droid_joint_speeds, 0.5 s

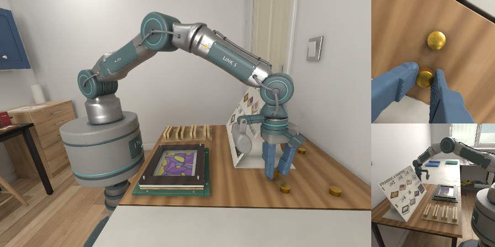R joints 23 63 60 0 56 -123, 695 -282 24, 1 0 -100, -98 -18 -1, 24. Torso joints 154. Base. Camera 519 -758 352, -13 94 -32, 99 11 -8

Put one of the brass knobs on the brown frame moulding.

[0.19, -0.41, 0.58, -0.02, -0.12, -0.53, 1.00, 0.000, 0.000, 0.000, 0.000]
